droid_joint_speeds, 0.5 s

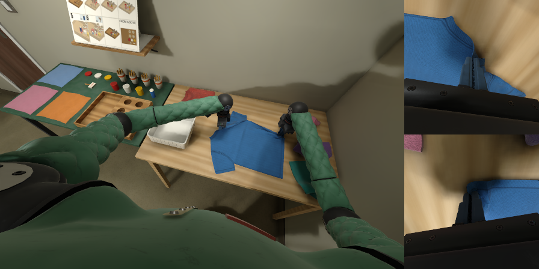R joints 20 26 -20 90 31 -100 -82, 760 -330 803, 0 0 -100, -98 -18 0, 3. L joints 45 28 -70 96 52 -90 -21, 701 35 828, -2 -1 -100, 99 13 -2, 1. Torso joints 856. Base. Camera 133 15 1602, 53 13 -84, 23 -97 0

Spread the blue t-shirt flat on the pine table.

[0.00, 0.00, 0.00, 0.00, 0.00, 0.00, 0.00, 1.00, -0.05, -0.01, 0.20, -0.14, 0.17, -0.07, 0.38, 0.99, 0.000, 0.000, 0.000, 0.000]
